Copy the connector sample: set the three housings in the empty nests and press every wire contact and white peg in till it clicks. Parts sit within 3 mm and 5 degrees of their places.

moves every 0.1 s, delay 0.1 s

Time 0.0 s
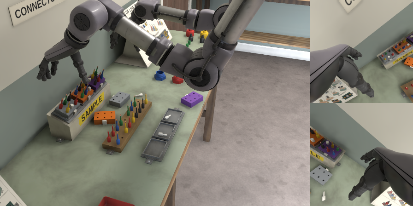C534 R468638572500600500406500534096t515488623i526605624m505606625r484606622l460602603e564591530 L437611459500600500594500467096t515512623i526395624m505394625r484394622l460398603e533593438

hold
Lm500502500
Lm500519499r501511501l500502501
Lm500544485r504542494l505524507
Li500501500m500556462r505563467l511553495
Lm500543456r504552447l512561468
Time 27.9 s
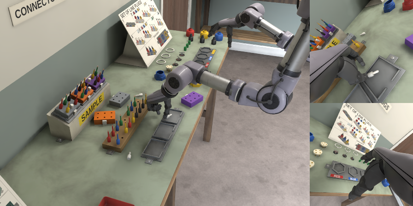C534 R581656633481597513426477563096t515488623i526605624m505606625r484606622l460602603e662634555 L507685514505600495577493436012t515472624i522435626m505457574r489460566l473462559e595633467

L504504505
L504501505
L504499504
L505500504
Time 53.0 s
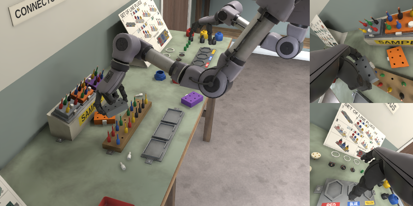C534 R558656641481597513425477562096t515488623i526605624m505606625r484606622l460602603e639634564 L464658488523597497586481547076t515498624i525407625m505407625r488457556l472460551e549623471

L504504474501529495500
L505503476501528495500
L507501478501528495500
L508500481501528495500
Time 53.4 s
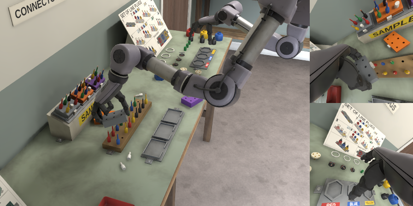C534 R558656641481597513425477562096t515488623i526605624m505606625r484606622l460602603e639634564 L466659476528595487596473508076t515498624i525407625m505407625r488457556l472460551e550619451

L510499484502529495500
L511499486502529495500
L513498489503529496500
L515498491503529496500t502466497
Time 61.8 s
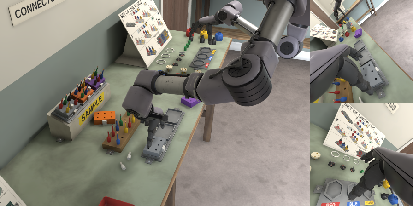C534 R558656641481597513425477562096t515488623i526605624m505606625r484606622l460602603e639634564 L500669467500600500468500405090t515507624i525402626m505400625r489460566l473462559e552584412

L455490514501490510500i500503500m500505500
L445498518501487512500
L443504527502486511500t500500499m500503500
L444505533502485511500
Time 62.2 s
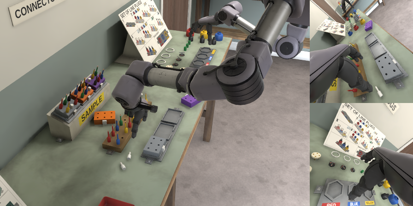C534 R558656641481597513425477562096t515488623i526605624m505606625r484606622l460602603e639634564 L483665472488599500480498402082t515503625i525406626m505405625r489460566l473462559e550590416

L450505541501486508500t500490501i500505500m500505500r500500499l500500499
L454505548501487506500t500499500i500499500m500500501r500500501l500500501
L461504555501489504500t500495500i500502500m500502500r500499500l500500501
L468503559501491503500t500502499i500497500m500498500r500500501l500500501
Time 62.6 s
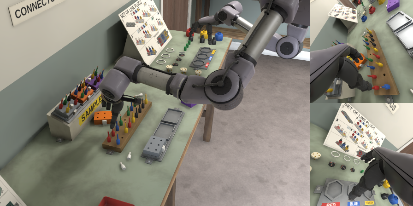C534 R558656641481597513425477562096t515488623i526605624m505606625r484606622l460602603e639634563 L462667487478598499500499400074t515498625i525409626m505408625r489460565l473462559e546609438

L477505555500494502500
L485510547500496501500t500502500
L492517528
L498521511
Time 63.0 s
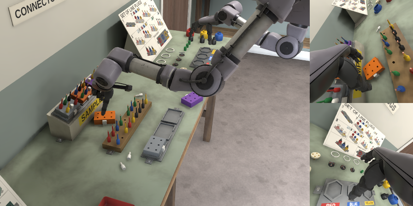C534 R558655641481597513425477562096t515488623i526605624m505606625r484606622l460602603e639633564 L451669508476597498509500400078t515499624i525406626m505407625r489460566l473462560e540616464

L500516501
hold
hold
hold
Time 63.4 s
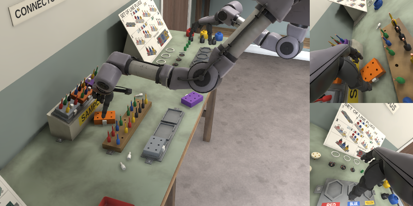C534 R558656641481597513425477562096t515488623i526605624m505606625r484606622l460602603e639634564 L451675511476597498510500401079t515500625i525406626m505407625r489460566l473462560e539617469

L501510499
L501519499
L501521500
L500518500
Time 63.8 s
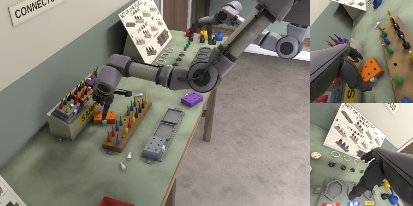C534 R558656641481597513425477562096t515488623i526605624m505606625r484606622l460602603e639634564 L451679511476597498510500400079t515500625i525406626m505407625r489460566l473462560e539617470

L500513500
L500509500
hold
L500502500
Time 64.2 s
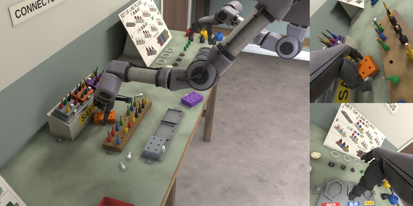C534 R558656641481597513425477562096t515488623i526605624m505606625r484606622l460602603e639634564 L451685511476597498510500401079t515500625i525406626m505407625r489460566l473462560e538616473

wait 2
Lt500497500i500503500m500504500
Lt500496500i500504500m500505500
Lt500496500i500504500m500505500
Lt500496500i500504500m500505500
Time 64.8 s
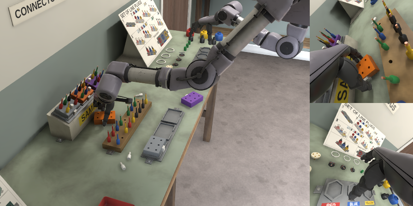C534 R558656641481597513425477562096t515488623i526605624m505606625r484606622l460602603e639634564 L451685511476597498510500401074t515498625i525408626m505409625r489460566l473462560e538616473

Lt500496500i500504500m500505500
Lt500496500i500504500m500505500
Lt500496500i500504500m500505500
Lt500496500i500504500m500505500
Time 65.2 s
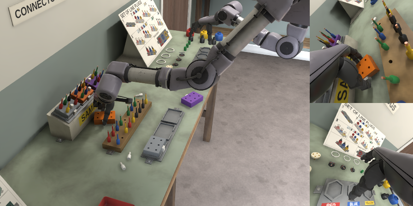C534 R558656641481597513425477562096t515488623i526605624m505606625r484606622l460602603e639634564 L451685511476597498510500401063t515493625i524414626m505416625r489460566l473462560e538616473

Lt500501500i500504500m500501500
Li500505500m500499500
Lm500499500
Lt500494500i500502500m500503500
Lt501480498i500506499m500509498r500500498l500500498
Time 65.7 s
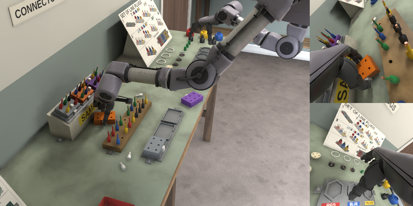C534 R558656641481597513425477562096t515488623i526605624m505606625r484606622l460602603e639634564 L451685511476597498510500401062t515494624i524418626m505416625r489460566l473462560e538616473

Lt502469496i499512499m500515497r500500497
Lt502467494i499515498m500515496l500500497
Lt502467494i499518498m500518496r500500497
Lr500500497l500500498
Lt503467494l500500498
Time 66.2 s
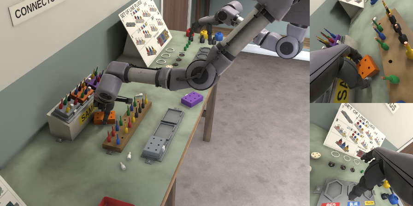C534 R558656641481597513425477562096t515488623i526605624m505606625r484606622l460602603e639634564 L451685511476597498510500401057t514490624i524418625m505418625r489460563l473462557e538616473

Lr500500497l500500498
L500495500
L500488500r500499497l500499498
L500478500
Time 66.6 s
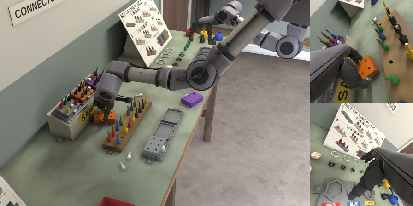C534 R558656641481597513425477562096t515488623i526605624m505606625r484606622l460602603e639634564 L451684511475597498510500400057t514491624i524419626m505419625r489460559l473462555e538617473

L500470500
L507464500498499499500t504466493r500499498l500499498
L518461500496497498500
L534467499493492497500
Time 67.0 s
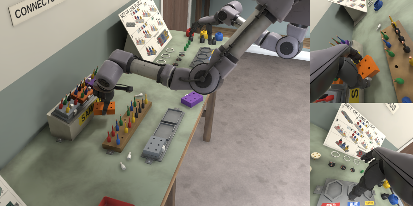C534 R558656641481597513425477562096t515488623i526605624m505606625r484606622l460602603e639634564 L453671511476597496511498401057t514491624i524419626m505419625r488459557l472461552e540617468

L549480498492486496500r500498499l500499499
L558490495492480496500
L561495492493475498500
L558497488496472500500
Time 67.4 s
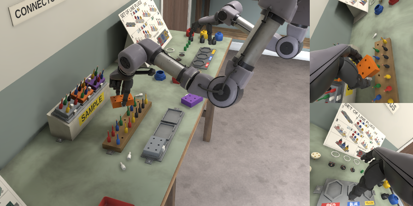C534 R558656641481597513425477562096t515488623i526605624m505606625r484606622l460602603e639634564 L473663509483597481532487406057t515491624i524419626m505419625r488457556l472460551e554624460

L553497486499471501500
L548497483501471502500
L543497481502471503500
L538498479503472504500
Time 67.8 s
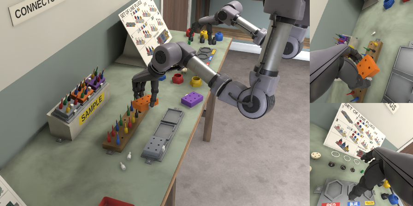C534 R558656641481597513425477562096t515488623i526605624m505606625r484606622l460602603e639634564 L494661503490596475566488426057t515491624i524419626m505419625r488457556l472460551e577631456

L534500478503472505500
L529509478503474505500
L525522480503477506500
L517531485502483505500
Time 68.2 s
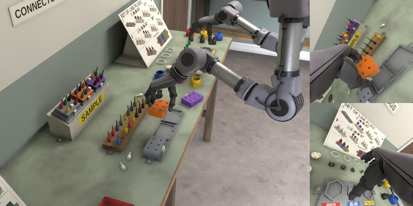C534 R558656641481597513425477562096t515488623i526605624m505606625r484606622l460602603e639634564 L507663494492597476590496456057t515491624i524419626m505419625r488457556l472460551e598631455

L508534493
L501532498500497501500
L499528500
L500518500
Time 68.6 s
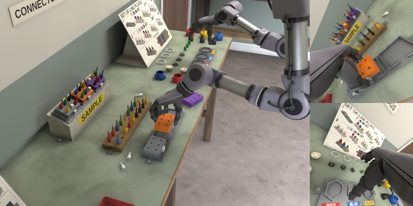C534 R558655641481597513425477562096t515488623i526605624m505606625r484606622l460602603e639634564 L510676491492597477594500467057t515491624i524419626m505419625r488457556l472460551e609630456

L500509500
hold
L500500500
hold
L500500500
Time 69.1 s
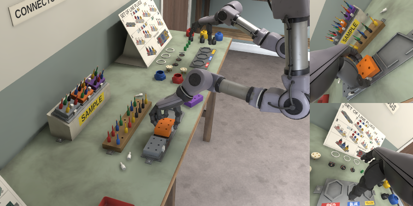C534 R558656641481597513425477562096t515488623i526605624m505606625r484606622l460602603e639634564 L511680491491597477594500467057t515491624i524419626m505419625r488457556l472460551e609630457

L499501500501501500500
L498502500
L499503500501501499500
L499503501501501499500
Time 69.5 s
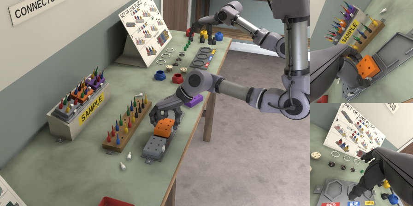C534 R558656641481597513425477562096t515488623i526605624m505606625r484606622l460602603e639634564 L510681491491597477594500466057t515491624i524419626m505419625r488457556l472460551e609630456

L499505501
L500505500
L501505500
L500504500
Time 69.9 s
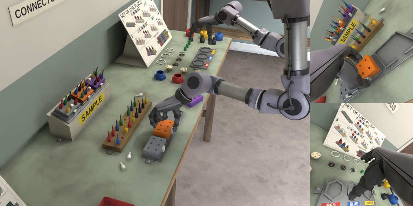C534 R558656641481597513425477562096t515488623i526605624m505606625r484606622l460602603e639634564 L510682492492597478594500465057t515491624i524419626m505419625r488457556l472460551e608630456

L500504500
hold
L500501500
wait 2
Lt501483498i499509499m500509498
Lt500499500i500500501m500501500
Lt500501500i500499500m500499500
Li500499500
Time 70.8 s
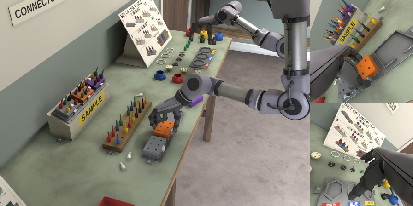C534 R558656641481597513425477562096t515488623i526605624m505606625r484606622l460602603e639634564 L510684492492597478594500465060t515492624i524418626m505418625r488457556l472460551e608630456

L501500500t500499500i500499500m500499500
Lt501500500i500499500m500499500
Lt500504500i500495500m500495500
Lt500507500i501491500m500491500r500502504l500501504
Lt500507500i501488499m500491500r500501505l501503505
Lt500504500i501494499r500501505l501502506
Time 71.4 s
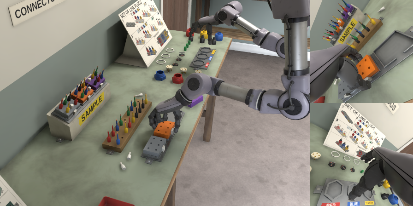C534 R558656641481597513425477562096t515488623i526605624m505606625r484606622l460602603e639634564 L510684492492597478594500465069t515496624i524412626m505413625r488457556l472460552e608630456

Lt500501500i500499500m500498500r500501506l500501504
Lt500499500i500502500l500500503
Lr500501504l500500502
Lr500501502
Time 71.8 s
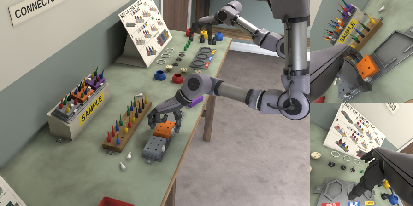C534 R558656641481597513425477562096t515488623i526605624m505606625r484606622l460602603e639634564 L510684492492597478594500465078t515500624i525407626m505407625r489459564l473462558e608630456

hold
hold
L500492500
L500484500
L500479500
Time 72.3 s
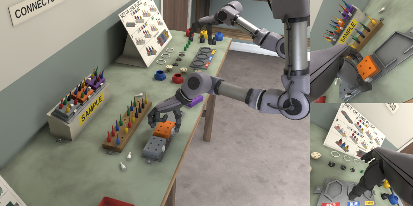C534 R558656641481597513425477562096t515488623i526605624m505606625r484606622l460602603e639634564 L510682492492597478594500465077t515499624i525407625m505407625r489460566l473462559e608630456

L500480500
L500486500
hold
hold
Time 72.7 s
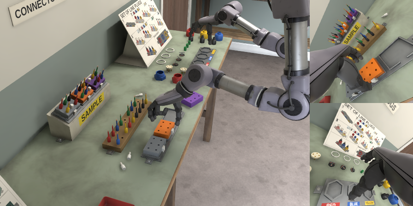C534 R558656641481597513425477562096t515488623i526605624m505606625r484606622l460602603e639634564 L510675492492597478594500465077t515499624i525407625m505407625r489460566l473462559e608630454

hold
B500499497
B498499486
B496498471
B493497456
L501500500 B491495444
